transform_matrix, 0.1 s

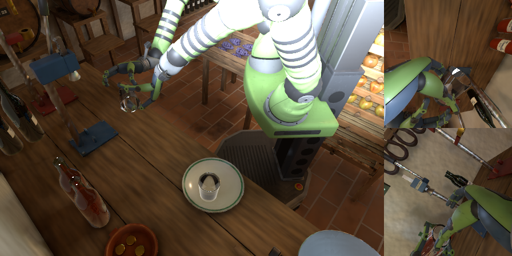R 715 134 219, 6 100 4, 100 -6 1, 93, tips 15 -15 143, 23 93 144, 6 93 144. L 685 199 214, 98 -3 -19, 19 -10 98, 67, tips 15 0 146, 23 -83 144, 6 -81 144. Camera 456 921 810, -1 -67 -74, -100 3 -1
right matrix: -0.014 0.998 0.060 0.715 -0.039 -0.061 0.997 0.134 0.999 0.012 0.040 0.219; gripper: 0.093; thumb: 0.015 -0.015 0.143; index: 0.023 0.093 0.144; middle: 0.006 0.093 0.144
left matrix: 0.051 0.185 0.981 0.685 0.994 -0.103 -0.032 0.199 0.095 0.977 -0.190 0.214; gripper: 0.067; thumb: 0.015 0.000 0.146; index: 0.023 -0.083 0.144; middle: 0.006 -0.081 0.144

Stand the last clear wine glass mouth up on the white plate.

right matrix: -0.014 0.998 0.060 0.728 -0.040 -0.060 0.997 0.093 0.999 0.012 0.041 0.226; gripper: 0.118; thumb: 0.015 -0.028 0.141; index: 0.023 0.105 0.144; middle: 0.006 0.105 0.144
left matrix: -0.005 0.308 0.951 0.644 0.979 -0.193 0.068 0.232 0.205 0.931 -0.301 0.205; gripper: 0.052; thumb: 0.016 -0.013 0.148; index: 0.022 -0.069 0.142; middle: 0.006 -0.074 0.142
